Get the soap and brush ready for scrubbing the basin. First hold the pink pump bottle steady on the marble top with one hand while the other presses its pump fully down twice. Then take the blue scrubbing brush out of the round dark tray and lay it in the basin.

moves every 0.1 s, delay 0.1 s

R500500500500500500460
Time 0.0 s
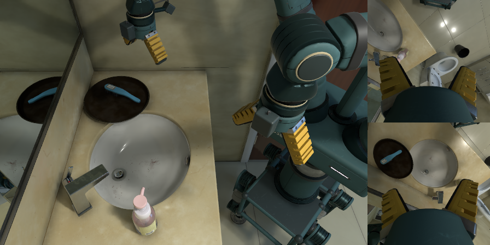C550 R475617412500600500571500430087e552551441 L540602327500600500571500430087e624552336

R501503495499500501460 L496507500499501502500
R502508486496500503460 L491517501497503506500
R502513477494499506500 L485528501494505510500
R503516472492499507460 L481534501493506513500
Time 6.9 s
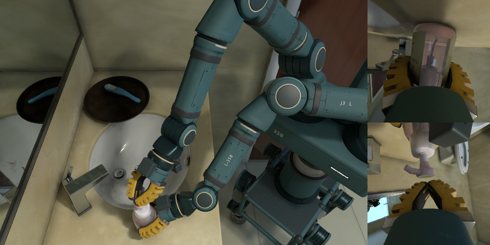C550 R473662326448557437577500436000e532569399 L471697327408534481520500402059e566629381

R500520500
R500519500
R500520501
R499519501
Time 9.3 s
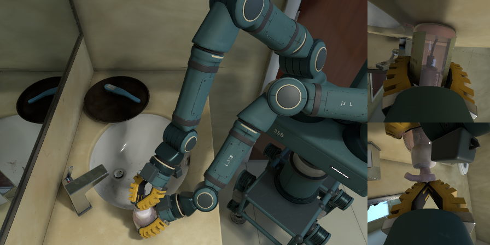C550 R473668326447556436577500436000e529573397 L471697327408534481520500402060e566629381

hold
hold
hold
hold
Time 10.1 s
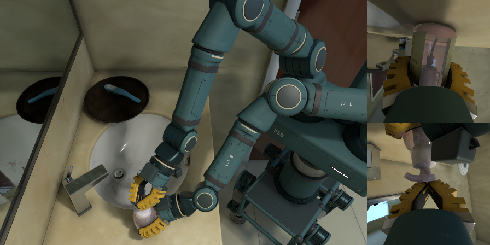C550 R473668326447556436577500436000e529573397 L471697327408534481520500402060e566629381

hold
hold
hold
hold
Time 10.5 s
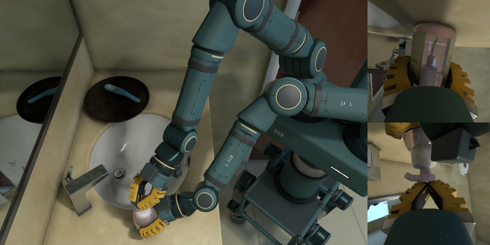C550 R473668326447556436577500436000e529573397 L471697327408534481520500402060e566629381

hold
hold
hold
hold
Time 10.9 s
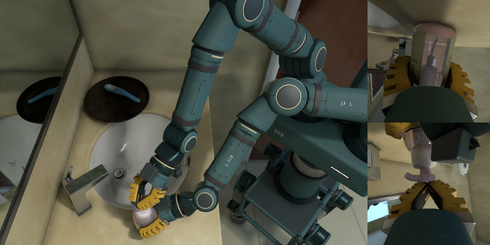C550 R473668326447556436577500436000e529573397 L471697327408534481520500402060e566629381

hold
hold
hold
hold
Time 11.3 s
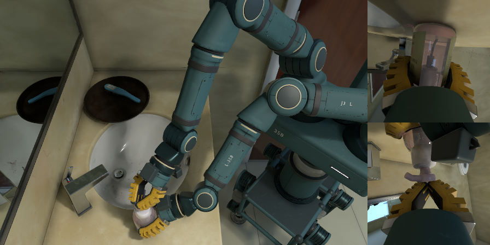C550 R473668326447556436577500436000e529573397 L471697327408534481520500402060e566629381

hold
hold
R499509500
R499502500
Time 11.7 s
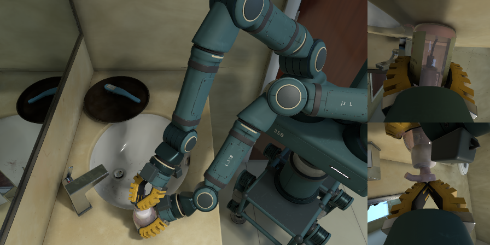C550 R473668326447556436577500436000e529573397 L471697327408534481520500402060e566629381

R499495500
R499489503 L499500500500500500521
R500483513501503498500
R500479526500506497500
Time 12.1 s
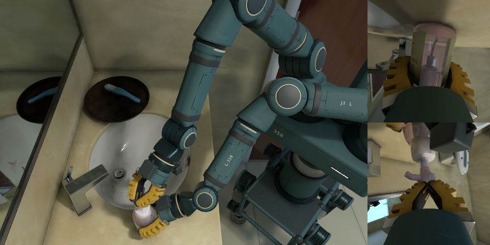C550 R473664326448557437577500436000e531570399 L471697327408534481520500402059e566629381

R498488539501509496500
R492502548501513495500 L503500500
R489511550501514494500 L511498502
R488512551502514494540 L522495504
